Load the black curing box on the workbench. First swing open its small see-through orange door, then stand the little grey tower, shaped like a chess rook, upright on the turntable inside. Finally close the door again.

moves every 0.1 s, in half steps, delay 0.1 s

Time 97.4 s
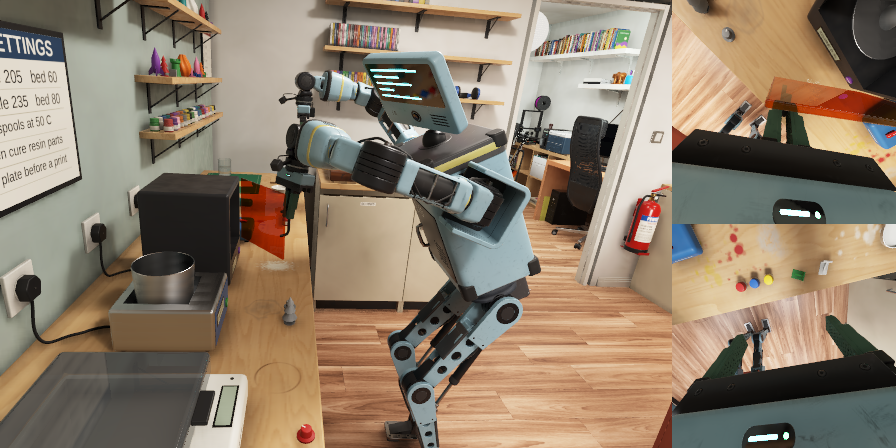C519 R469556668500600501490499599110e544515682 L471592519485598489439500579008e526540464

L444500459495540507500
L441500462495540509500
L437500467495538509500
L435500472496538511500
L437500477498538510500
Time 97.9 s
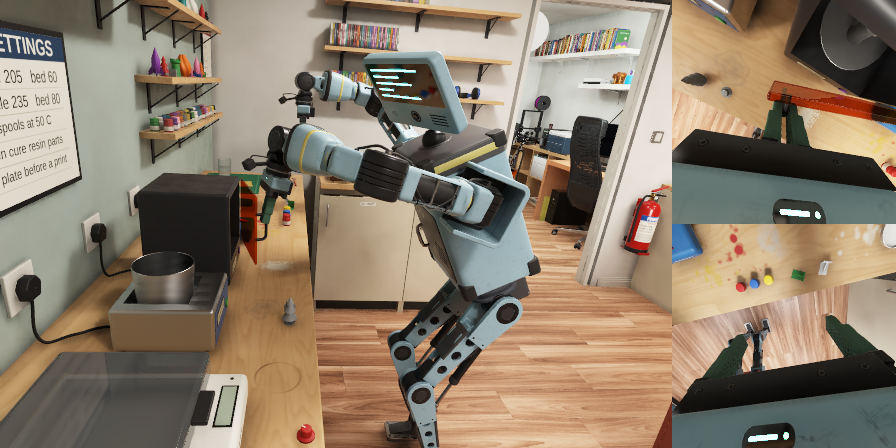C519 R469556668500600501490499599110e544515682 L456592508476597492470500595008e526544461

L443500484498532510500
L453500490500524509500
L466500495500518509500
L479500499501510506524
L489500501502504504500
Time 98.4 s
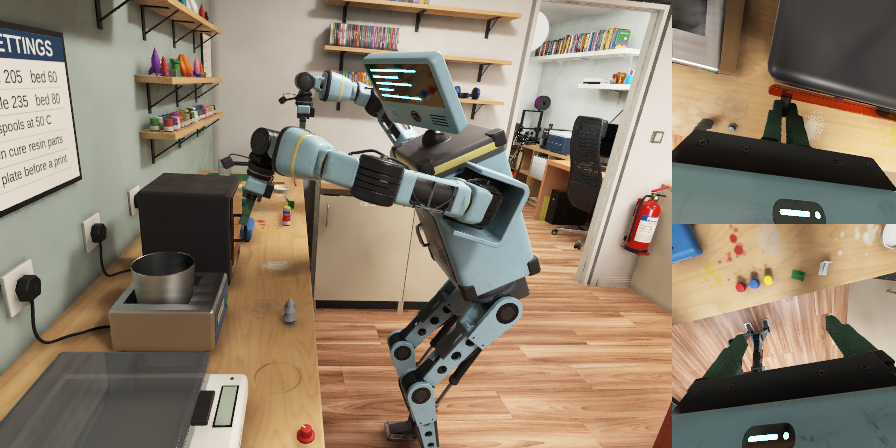C519 R469556668500600501490499599110e544515682 L445592505470595497491500600016e525546463

hold
hold
hold
hold
hold
L504488500500500500503
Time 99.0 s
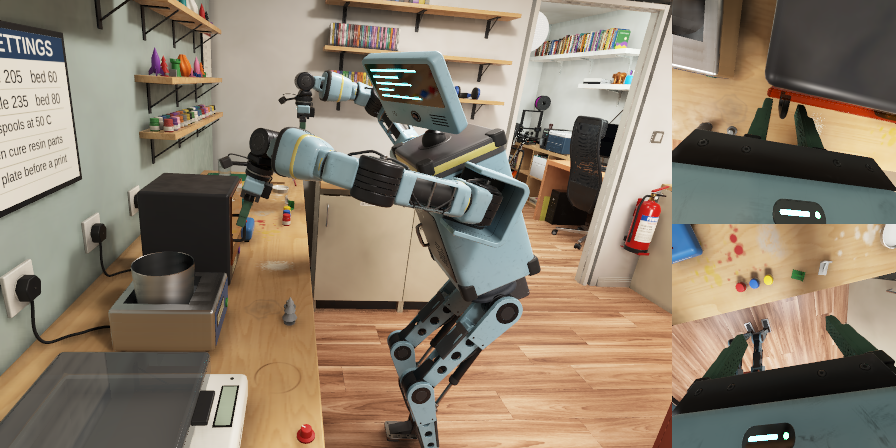C519 R469556668500600500490499599110e544515682 L445592505469595498491499600032e525547463

L509474500500500500517
L521452501e513470494
L533434504500500500532
L544426503
L551432504500500500540
